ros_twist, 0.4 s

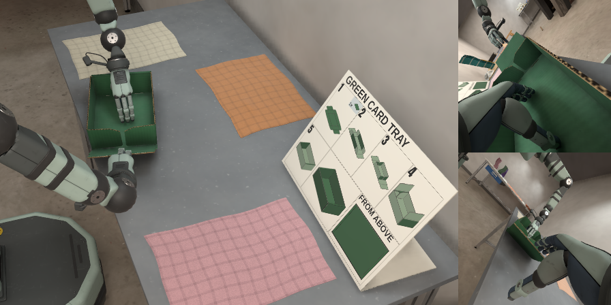R 359 -317 89, 7 44 -90, 17 88 44, 81, tips 13 -11 103, 18 90 104, 3 89 105, -11 90 102. L 417 33 12, 2 -4 -100, 4 100 -3, 81, tips 12 12 102, 18 -89 104, 3 -90 105, -11 -90 102. Base. Camera 307 -1219 982, 25 69 -68, 95 -32 2

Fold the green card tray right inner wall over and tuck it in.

right_twist: {linear: {x: 0.002, y: 0.027, z: -0.065}, angular: {x: -0.08, y: 0.01, z: 0.02}}
right_gripper: {position: 0.080}
right_thumb: {thumb_x: 0.000, thumb_y: 0.000, thumb_z: 0.000}
right_index: {index_x: 0.000, index_y: 0.000, index_z: 0.000}
right_middle: {middle_x: 0.000, middle_y: 0.000, middle_z: 0.000}
right_ring: {ring_x: 0.000, ring_y: 0.000, ring_z: 0.000}
left_twist: {linear: {x: 0.000, y: 0.000, z: 0.000}, angular: {x: 0.00, y: 0.00, z: 0.00}}
left_gripper: {position: 0.073}
left_thumb: {thumb_x: 0.000, thumb_y: 0.000, thumb_z: 0.000}
left_index: {index_x: 0.000, index_y: 0.000, index_z: 0.000}
left_middle: {middle_x: 0.000, middle_y: 0.000, middle_z: 0.000}
left_ring: {ring_x: 0.000, ring_y: 0.000, ring_z: 0.000}
cmd_vel: {linear: {x: 0.000, y: 0.000}, angular: {z: 0.000}}
